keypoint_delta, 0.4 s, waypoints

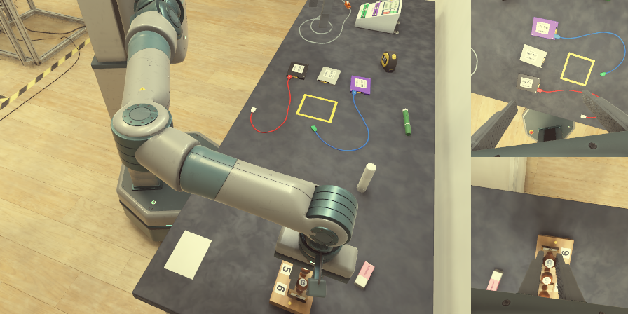R 139 681 269, 0 100 0, -93 0 38, 23. L 260 479 1040, 0 100 0, 6 0 -100, 128. Base. Camera 755, 1 74 67, 100 -1 0

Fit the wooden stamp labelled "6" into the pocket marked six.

R498507501498500499507501496 L500500500 B500500500
